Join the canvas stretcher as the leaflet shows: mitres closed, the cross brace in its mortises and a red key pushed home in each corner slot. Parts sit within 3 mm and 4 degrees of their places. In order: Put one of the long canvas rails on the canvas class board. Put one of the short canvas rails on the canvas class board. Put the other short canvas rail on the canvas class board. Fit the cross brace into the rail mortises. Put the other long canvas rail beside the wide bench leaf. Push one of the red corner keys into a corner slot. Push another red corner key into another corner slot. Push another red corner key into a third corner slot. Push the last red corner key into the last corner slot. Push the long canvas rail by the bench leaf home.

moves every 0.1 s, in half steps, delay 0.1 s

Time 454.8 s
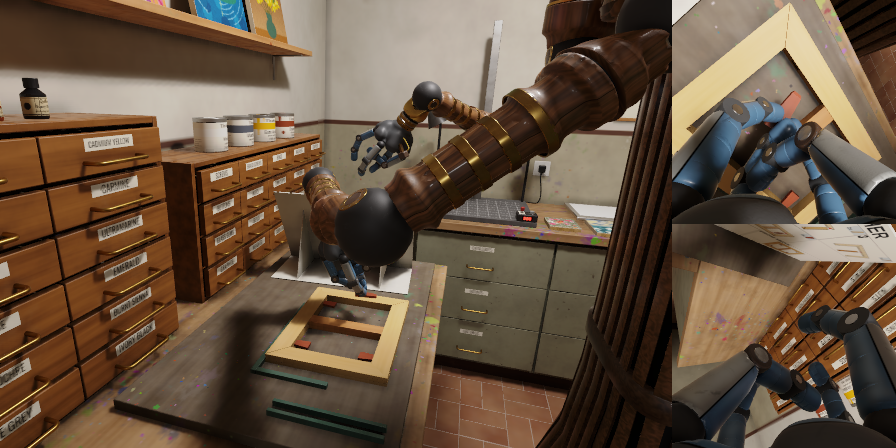C517 R527555575448579533433439542005t500534622i535500679m500560679r465500679e649525604 L521615488541591495590459484000t500467618i513500677m500504657r487500676e515543389

L521518514496514493500
L508528502
L503538496
L503540496
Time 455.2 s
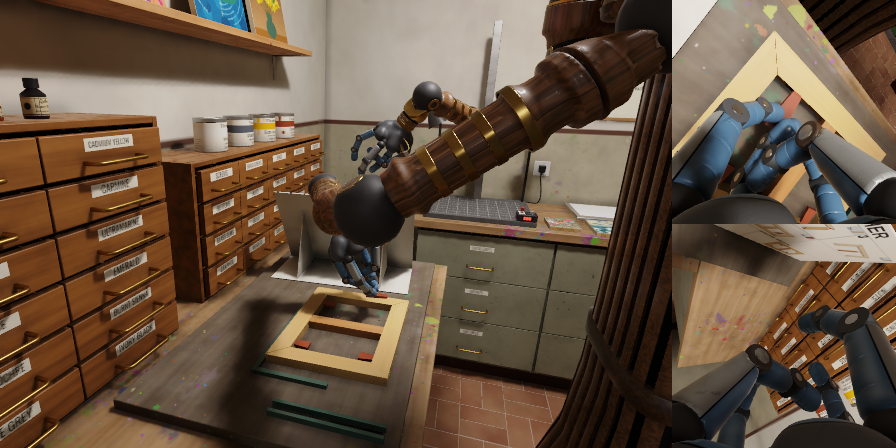C517 R527555575448579533433439542005t500534622i535500679m500560679r465500679e649525604 L526619492545588486584452475000t500466617i513500677m500504657r487500676e515542400

L501538497
L502532499
L501522497
L501512497
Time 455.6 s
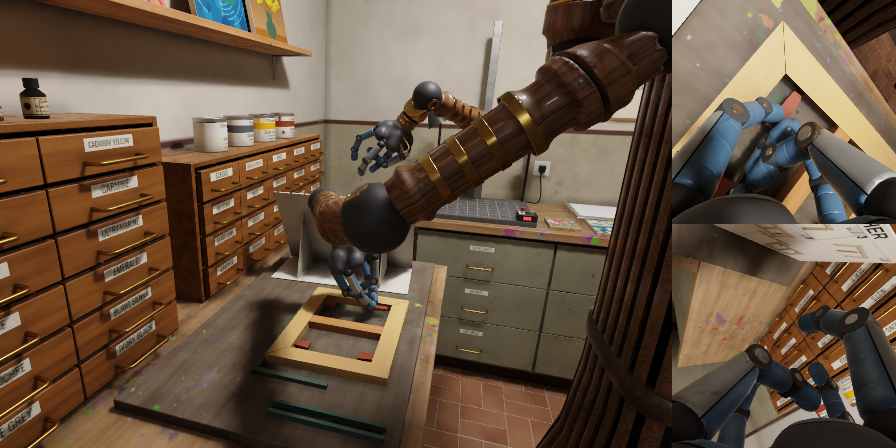C517 R527555575448579533433439542006t500534622i535500679m500560679r465500679e649525604 L526627492546588486584452475000t500467618i513500677m500504657r487500676e518545402

hold
hold
hold
hold
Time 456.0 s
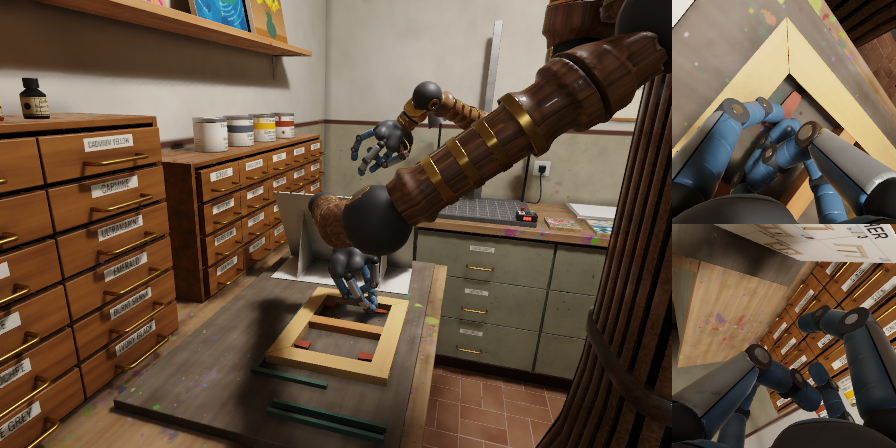C517 R527555575448579533433439542005t500534622i535500679m500560679r465500679e649525604 L526629492545588487584453475000t500466617i513500677m500504657r487500676e518545402

hold
hold
hold
L500498496
hold
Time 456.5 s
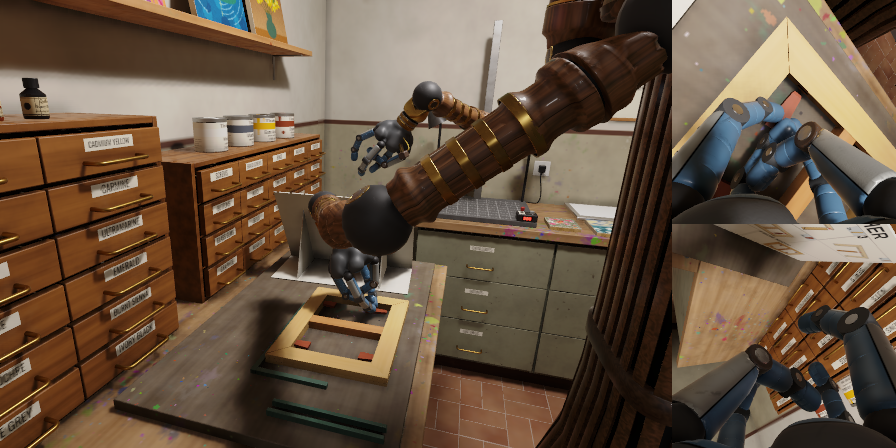C517 R527555575448579533433439542006t500534622i535500679m500560679r465500679e649525604 L526629492545588487585453475000t500467618i513500677m500504657r487500676e518545402

hold
hold
hold
L504498498500502500500
hold
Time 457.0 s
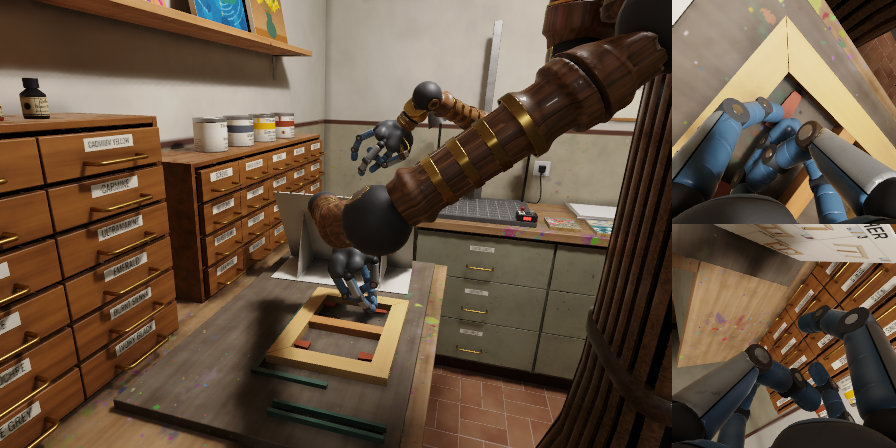C517 R527555575448579533433439542006t500534622i535500679m500560679r465500679e649525604 L526629492545588487585453475000t500466617i513500677m500504657r487500676e518545402

L504500495500504500500
L504500495500506500500
L505498497
L505498497500502500500
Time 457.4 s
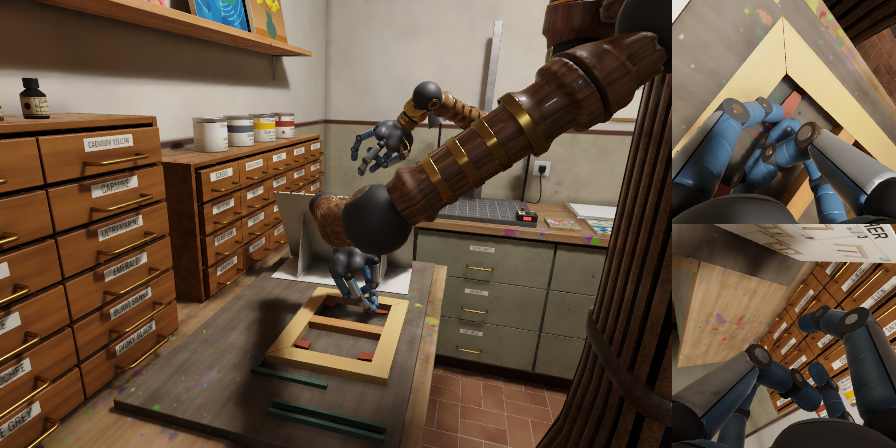C517 R527555575448579533433439542005t500534622i535500679m500560679r465500679e649525604 L527629492545588485584453473000t500467618i513500677m500504657r487500676e518545402

L505500497
L507500496
L509498495
L509498495e496496502
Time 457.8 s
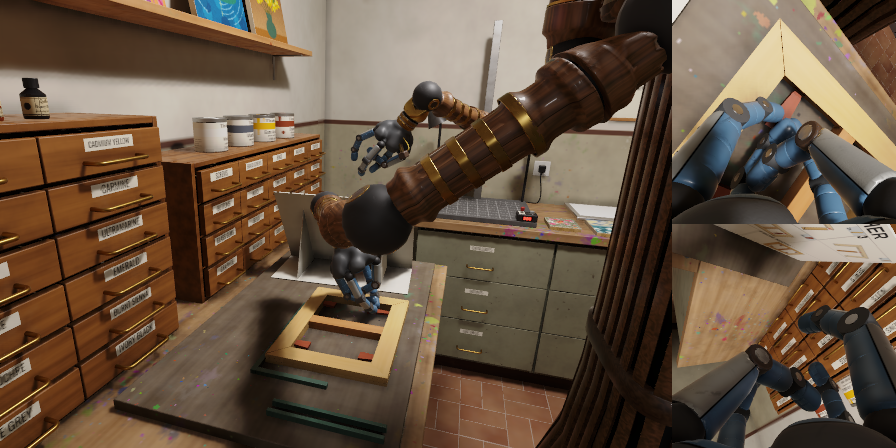C517 R527555575448579533433439542006t500534622i535500679m500560679r465500679e649525604 L528629492545588485583453472000t500466617i513500677m500504657r487500676e518545402

L509498495
L509498495
L511498494
L512498493
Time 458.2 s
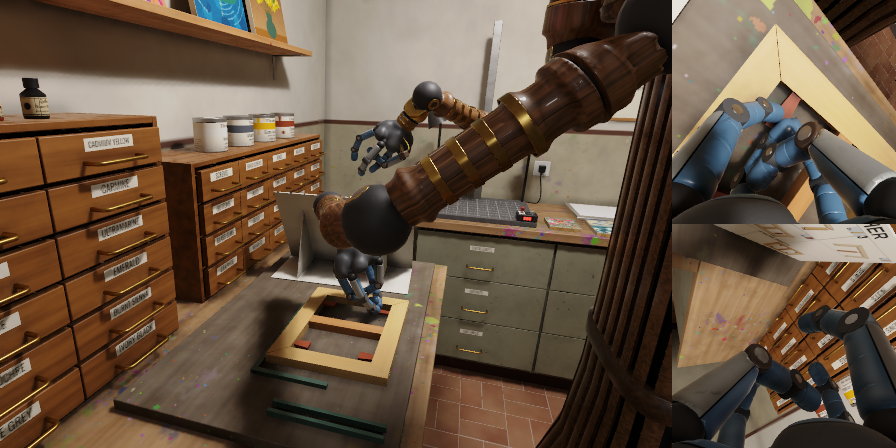C517 R527555575448579533433439542005t500534622i535500679m500560679r465500679e649525604 L529629491545588485583453472000t500467618i513500677m500504657r487500676e518545401

L512498493
L513498495
L513498495
L512500493
